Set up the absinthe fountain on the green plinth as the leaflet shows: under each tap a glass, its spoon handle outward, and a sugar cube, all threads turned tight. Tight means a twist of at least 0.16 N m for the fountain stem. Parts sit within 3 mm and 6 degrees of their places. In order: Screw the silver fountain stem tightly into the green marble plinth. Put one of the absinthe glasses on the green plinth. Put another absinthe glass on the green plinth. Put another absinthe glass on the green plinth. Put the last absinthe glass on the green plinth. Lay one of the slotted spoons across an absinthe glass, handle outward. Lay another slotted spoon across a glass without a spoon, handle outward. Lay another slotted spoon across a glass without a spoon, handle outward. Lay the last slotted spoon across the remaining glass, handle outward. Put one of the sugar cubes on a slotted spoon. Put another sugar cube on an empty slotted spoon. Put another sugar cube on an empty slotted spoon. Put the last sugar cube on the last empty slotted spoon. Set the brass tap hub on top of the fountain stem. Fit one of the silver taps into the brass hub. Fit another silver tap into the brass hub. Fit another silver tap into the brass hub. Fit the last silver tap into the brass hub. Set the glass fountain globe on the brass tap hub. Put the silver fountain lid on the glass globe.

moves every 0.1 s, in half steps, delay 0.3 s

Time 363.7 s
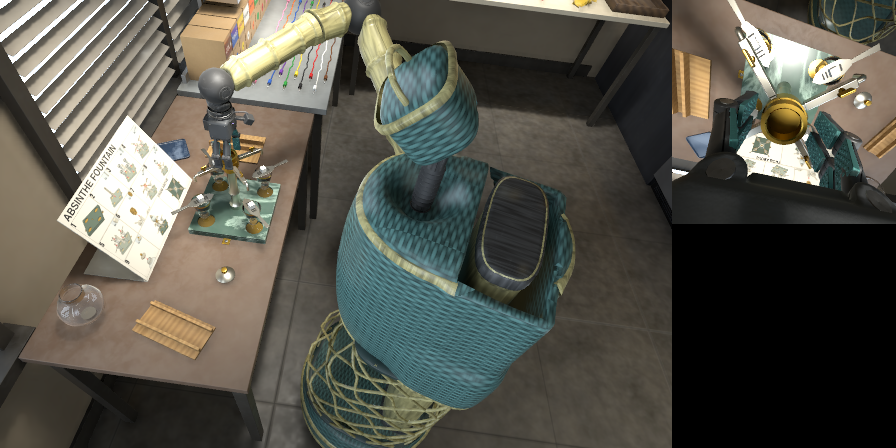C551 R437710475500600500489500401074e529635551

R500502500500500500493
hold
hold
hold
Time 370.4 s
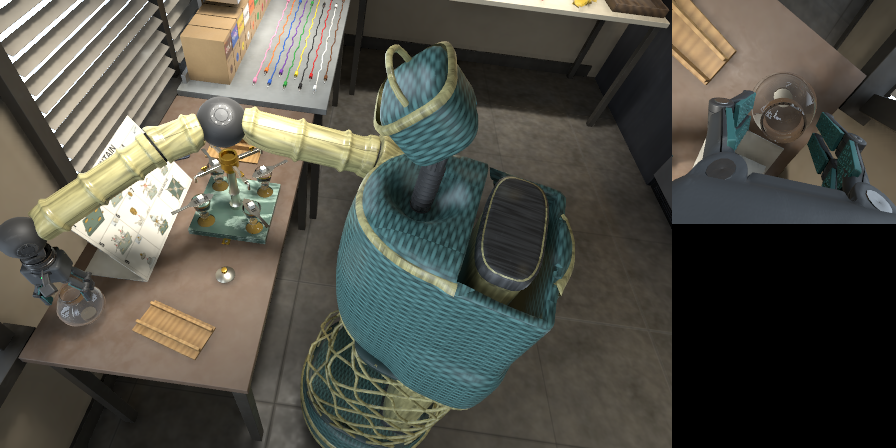C551 R351739373500600500402500482080e445654443

hold
hold
R500500500500500500467
hold
hold
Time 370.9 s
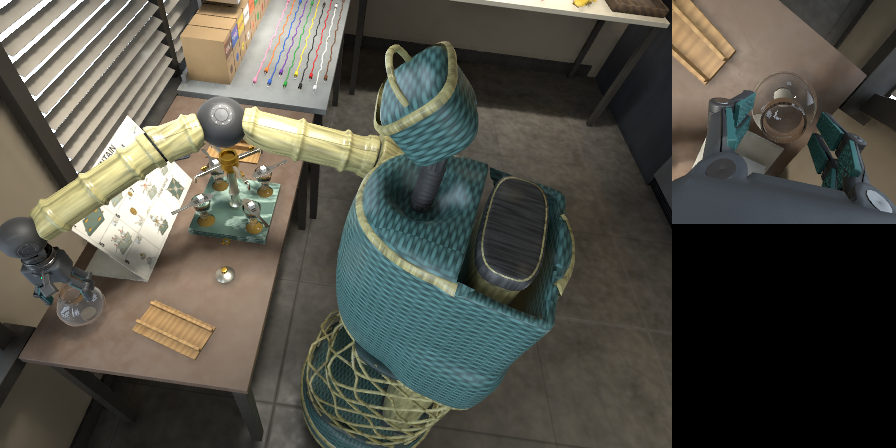C551 R351739374500600500402500482080e445654443

hold
hold
hold
hold
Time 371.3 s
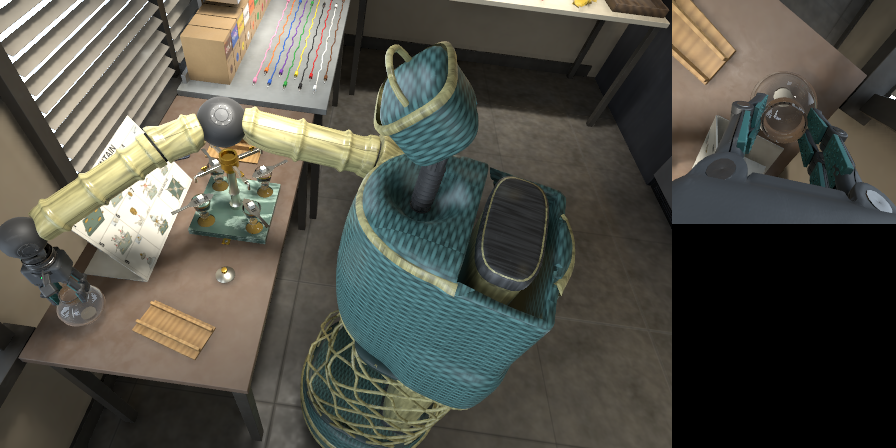C551 R351739374500600500402500482053e445654443

R501500498500500500490
hold
hold
R500500500
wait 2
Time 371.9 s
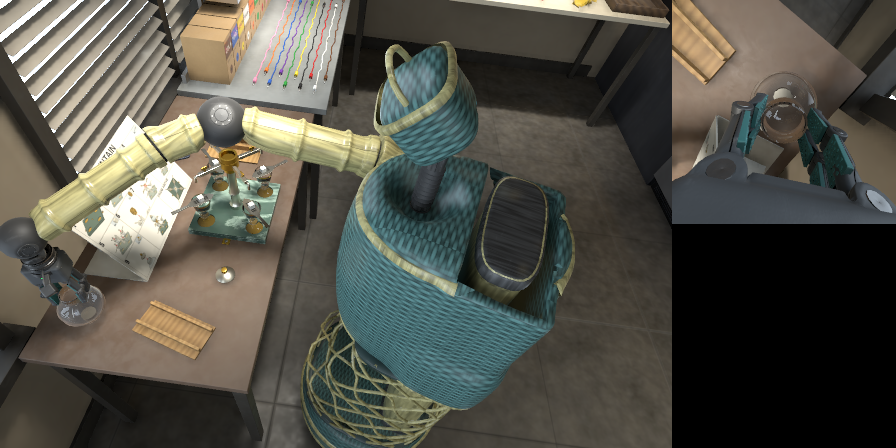C551 R351739374500600500402500482052e445654443

R500472500
R500442500
R502410501
R504390500
R507384508e517438502
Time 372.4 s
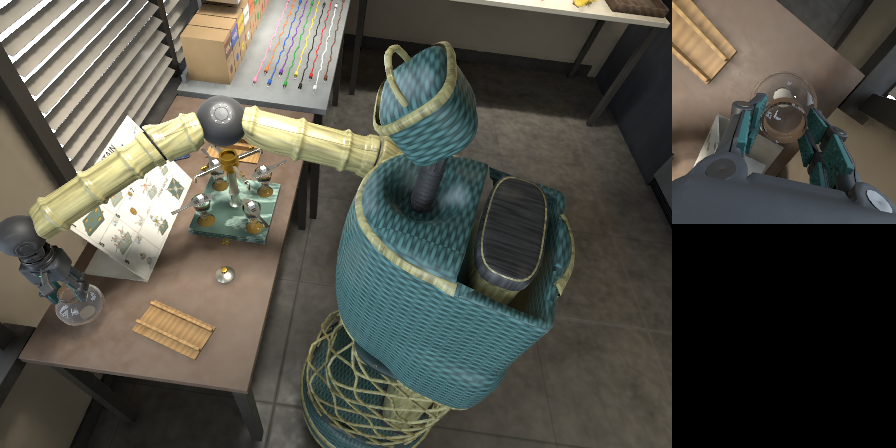C551 R351734374500600500402500482052e446651444

R514390516e520434510
R528400534
R541412552
R553430567
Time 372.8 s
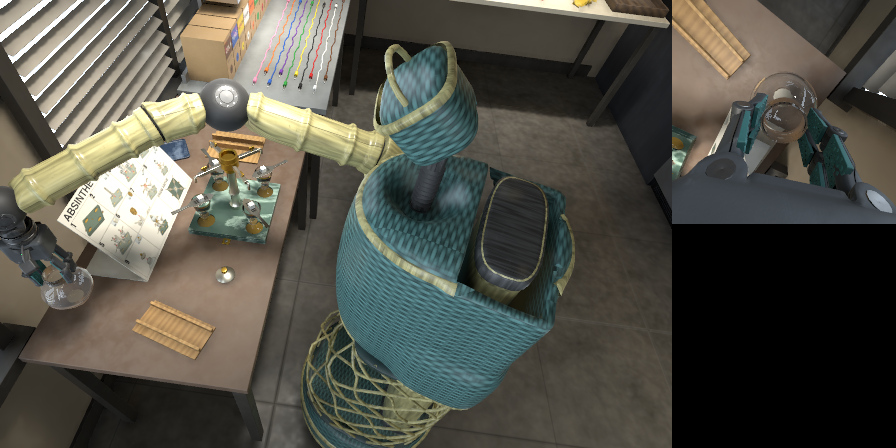C551 R353711375500600500402500482052e450639445

R562448576
R568460582
R570464583e552450596
R569466584e555454591
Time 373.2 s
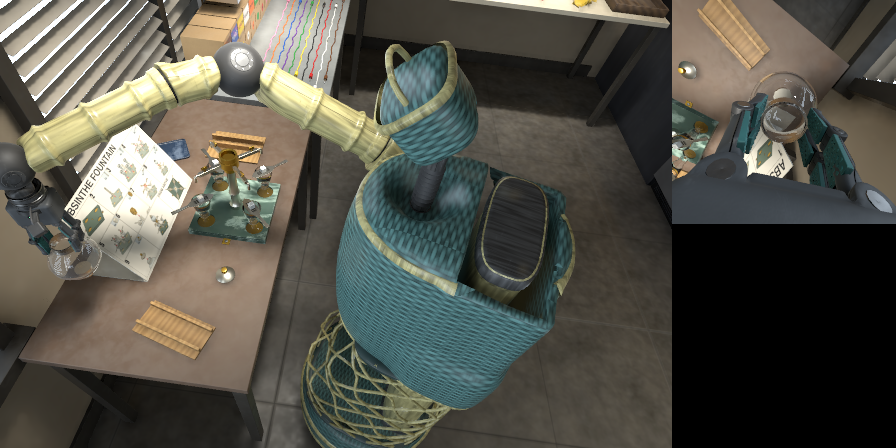C551 R363695388500600500402499482052e458625462

R568466584e559460588
R568468584
R569468584
R569468584
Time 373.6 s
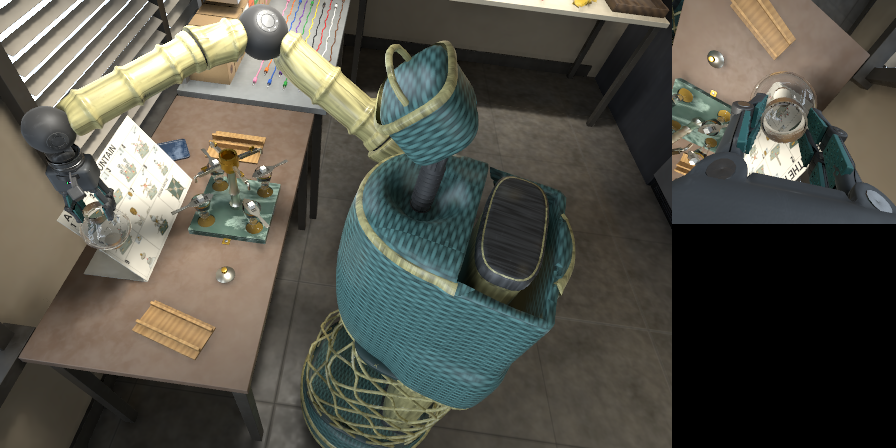C551 R379688406500600500402499482052e471615483

R569466584
R569468584
R569468584
R569468584e578484571
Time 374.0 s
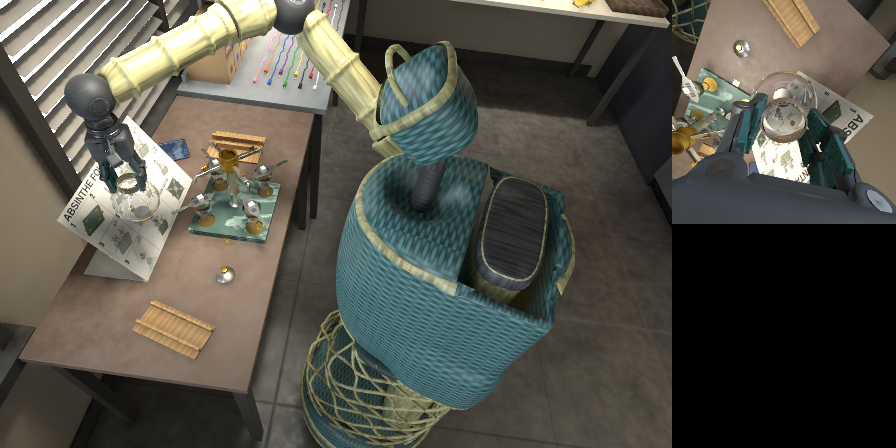C551 R394681424500600500402500482052e486609501

R568468584
R568468584
R568468584
R569466584
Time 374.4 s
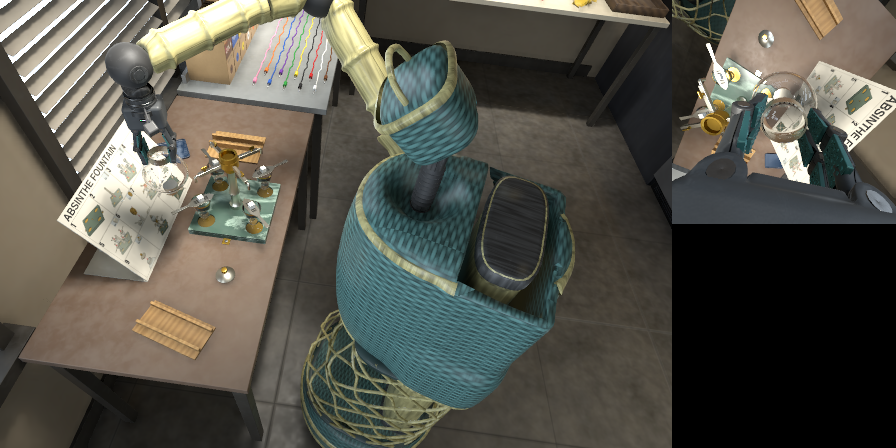C551 R409674442500600500402500482052e503606517

R569466584
R569470584
R565478580
R552506565
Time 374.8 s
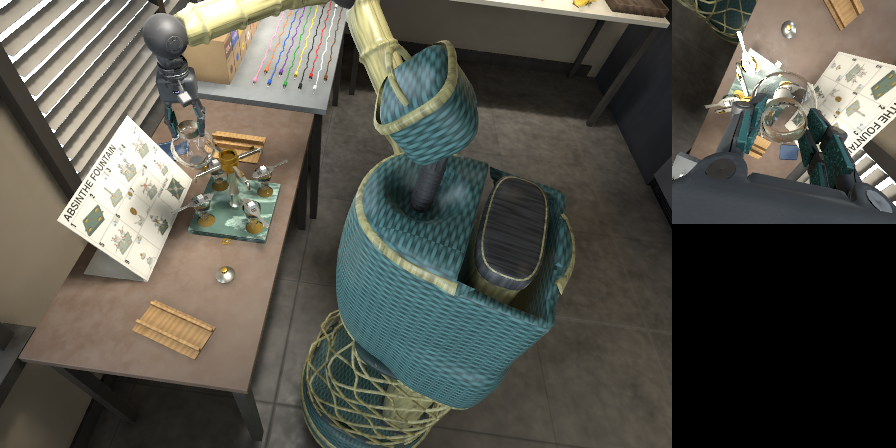C551 R424667460500600500402500482052e522607531

R537536546
R518544522
R505534507
R501516498
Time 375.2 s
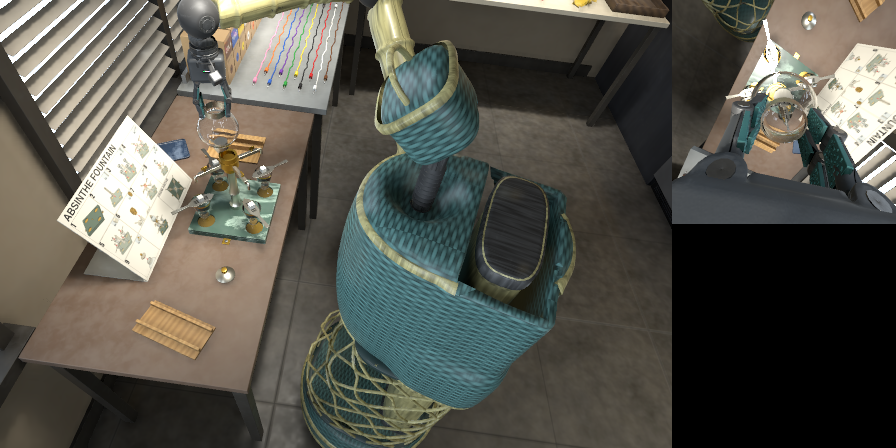C551 R436668474500600500402500482052e536612541

hold
hold
hold
hold
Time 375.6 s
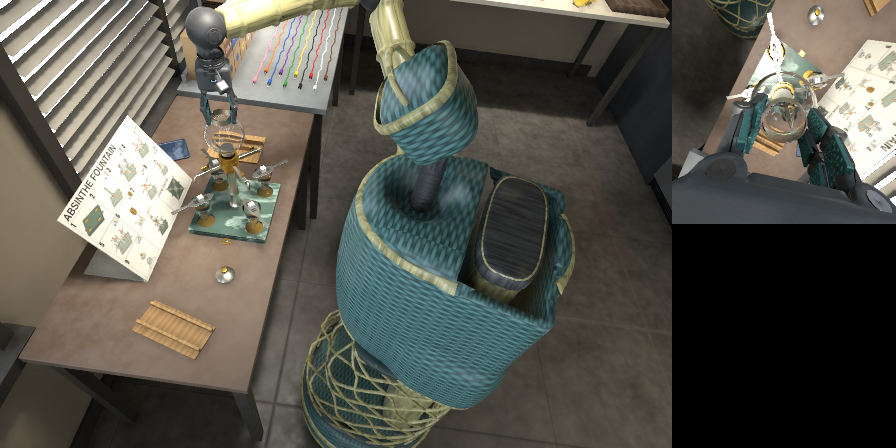C551 R437673475500600500402500482052e537613542

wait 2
R500498500
R500502500
R502504501
R502506501
R500508500
R499510497
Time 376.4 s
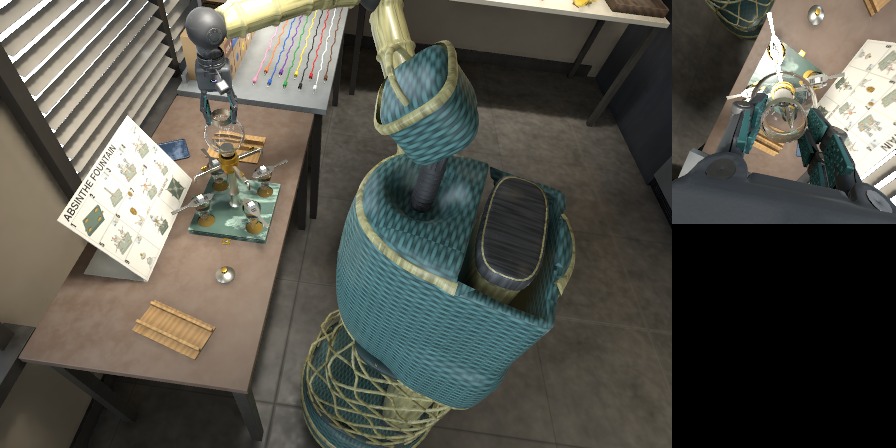C551 R437674475500600500402500482052e537614542

R499508497
R501508498
R503508499
R501508498
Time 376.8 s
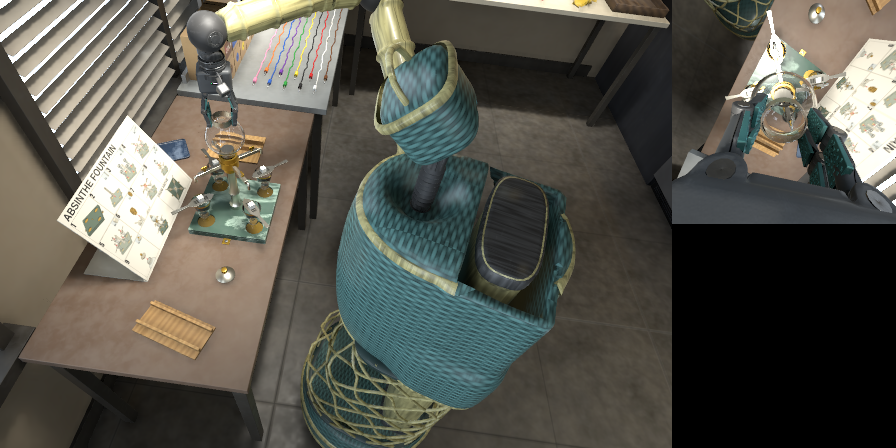C551 R437676475500600500402500482052e536614543

R500508500
R500508500
R501506498
hold
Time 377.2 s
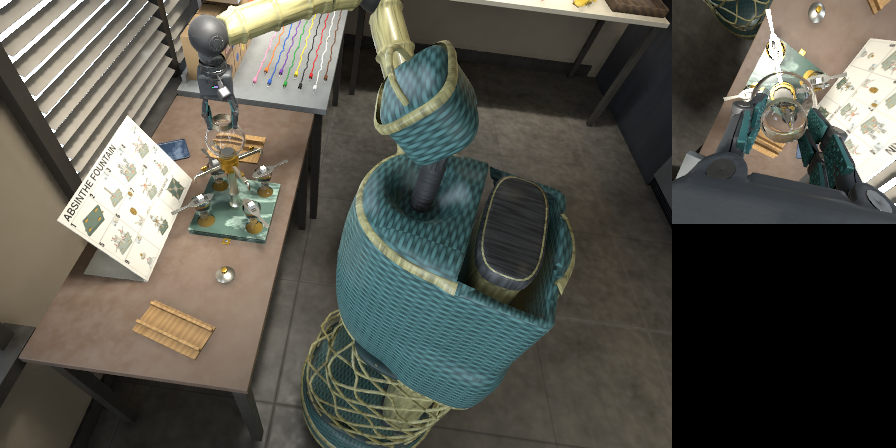C551 R437678475500600500402500482052e536615543

hold
hold
R500502500500498500527
hold
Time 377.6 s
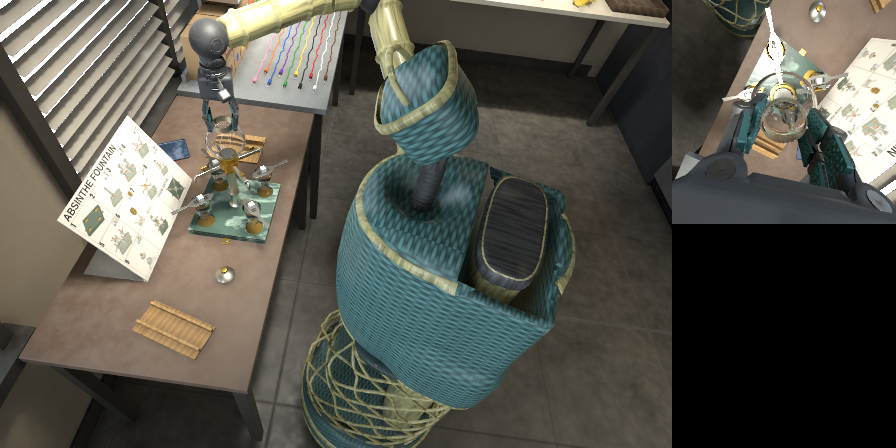C551 R437680475500600500402500482052e536615543

hold
hold
hold
hold
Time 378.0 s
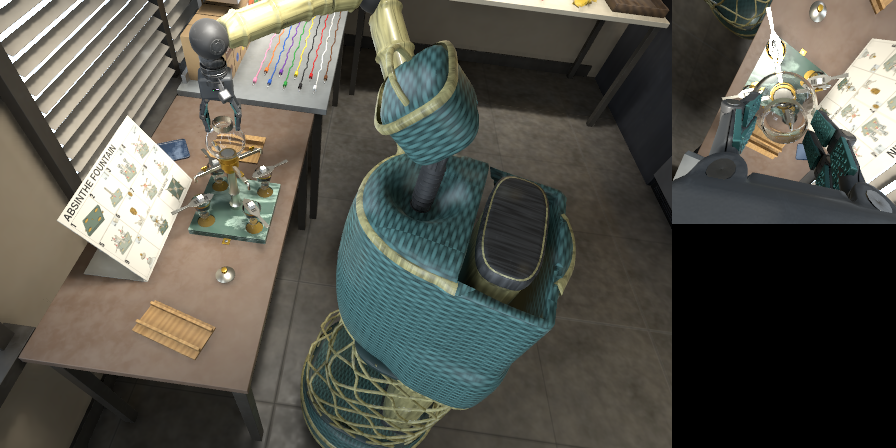C551 R437680476500600500402499481080e536616543

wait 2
R501474498
R501444498
R501416498
R500404496
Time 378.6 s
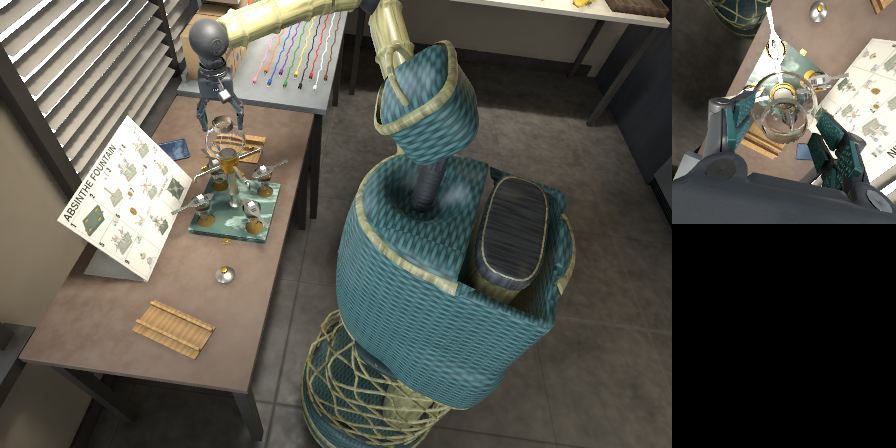C551 R437678476500600500402500481080e537615543

R499398488500504500500
R503412477501506498500
R504476457501510498500
R503546441500516500500
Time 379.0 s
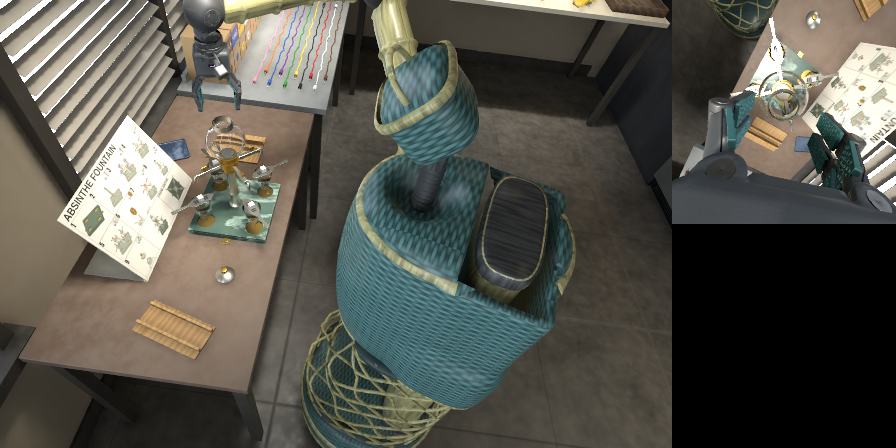C551 R437658475499600500402499482080e539608539

R503588441500516500500
R505594446500514500500
R506596449500514500500
R504594448498514499500
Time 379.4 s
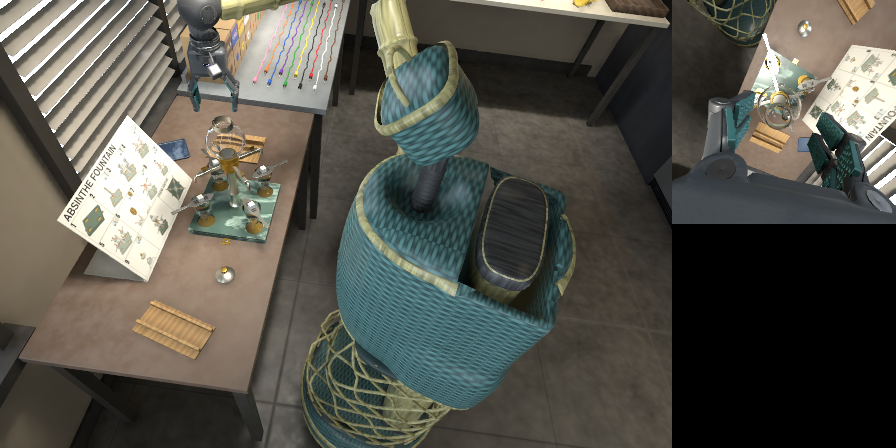C551 R437663464500600500400500492080e535605535

R504594448498514499500
R506596449500514500500
R506596449499514502500
R504594448499514502500
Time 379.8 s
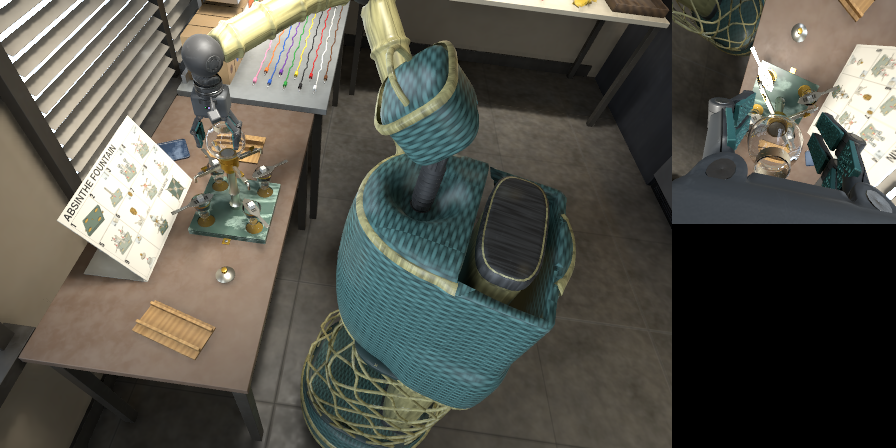C551 R438684453501600500400501502080e526606532

R504592448500512500500
R504594448500512500500
R506594449498514499500
R505594451497514501500
